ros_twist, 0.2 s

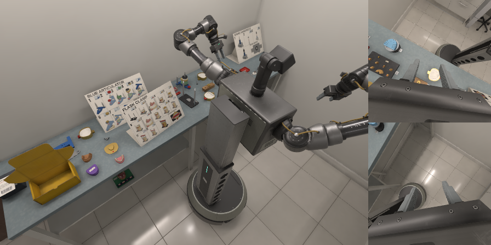R 523 -134 354, 23 34 -91, 82 -57 0, 62. L 283 538 340, 24 -52 -82, -91 -42 1, 50. Base. Camera -607 -436 1102, 33 56 -76, 87 -50 0

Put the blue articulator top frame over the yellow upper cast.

right_twist: {linear: {x: -0.001, y: 0.000, z: -0.004}, angular: {x: 0.00, y: 0.00, z: 0.00}}
right_gripper: {position: 0.062}
left_twist: {linear: {x: 0.000, y: 0.000, z: 0.000}, angular: {x: 0.00, y: 0.00, z: 0.00}}
left_gripper: {position: 0.050}
cmd_vel: {linear: {x: -0.117, y: -0.001}, angular: {z: 0.08}}
